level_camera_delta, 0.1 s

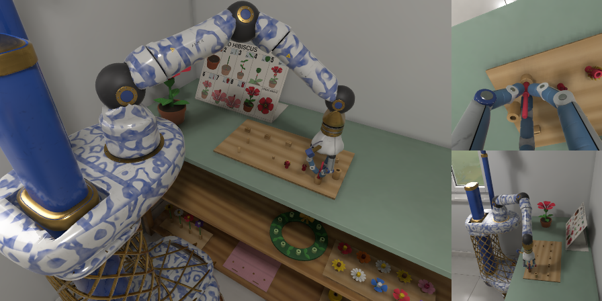R 306 607 684, 0 100 0, -17 0 99, 7, tips 0 -13 147, 9 5 147, -9 6 148. Camera 669, 0 61 79, 100 0 0

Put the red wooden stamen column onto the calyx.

R500501500500500500493t500502498i495498497m504497496
